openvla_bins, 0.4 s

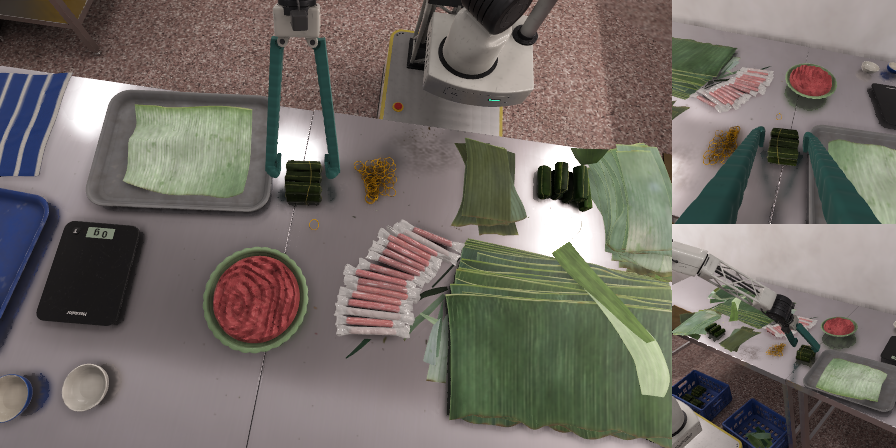R -73 -129 784, -3 78 62, -100 -2 -2, 100. Camera 789, 2 -31 -95

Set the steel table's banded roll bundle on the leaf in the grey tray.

127 151 145 128 128 128 131
